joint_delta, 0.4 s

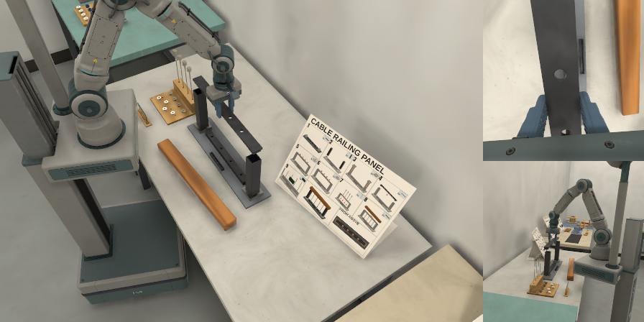R joints -7 22 -11 117 7 41 -119, 494 -15 248, 0 1 -100, -93 -36 0, 38. Torso joints 603. Base. Camera 369 -1032 1220, 11 62 -77, 98 -18 0

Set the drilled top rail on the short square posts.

R515500496509496492484487 B500500500
